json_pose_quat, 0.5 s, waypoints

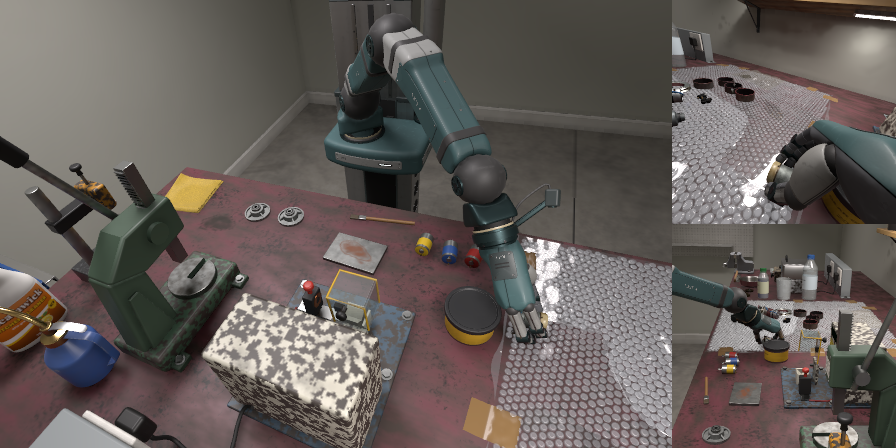R 609 509 904, -8 49 -87, 99 10 -3, 28, tips 15 26 124, 21 68 125, 4 70 125. Camera 1002 410 1452, -62 -37 -69, -40 91 -12
{"arm": {"position": [0.609, 0.509, 0.904], "rotation": [0.201, -0.651, -0.715, -0.161], "gripper": 0.028, "thumb": [0.015, 0.026, 0.124], "index": [0.021, 0.068, 0.125], "middle": [0.004, 0.070, 0.125]}}

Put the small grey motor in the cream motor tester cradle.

{"arm": {"position": [0.610, 0.508, 0.903], "rotation": [0.204, -0.656, -0.709, -0.158], "gripper": 0.011, "thumb": [0.016, 0.036, 0.121], "index": [0.021, 0.060, 0.123], "middle": [0.005, 0.066, 0.124]}}
